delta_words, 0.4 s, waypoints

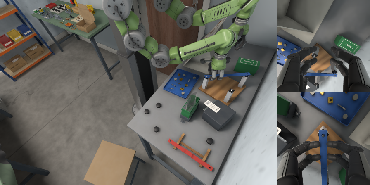R 326 696 600, 1 100 0, 10 0 99, 14, tips 19 -15 131, 18 15 132, -18 15 131, -18 -15 131. L 453 617 746, 0 100 0, 99 0 -11, 36, tips 19 26 146, 18 -26 147, -18 -26 147, -18 26 147. Base. Camera 817, -14 78 61, 98 18 0

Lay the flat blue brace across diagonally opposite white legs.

R down 6 tipaway 0 close 14t499509494i500483490m500483490r500519487 L close 1t500500500i500499500m500500500r500500500
